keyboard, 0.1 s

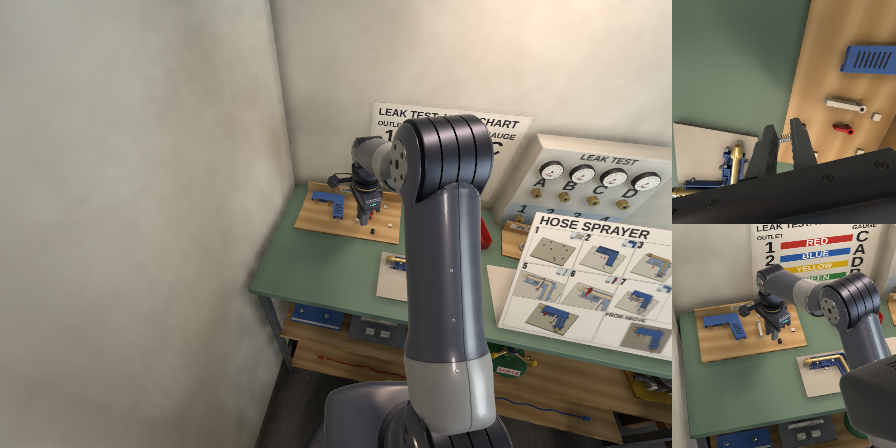R 76 600 565, 0 100 1, -28 0 96, 17. Base. Camera 1527, 0 74 67, 100 0 0

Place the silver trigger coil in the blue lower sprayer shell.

> d17 r1 s15 q9 x17
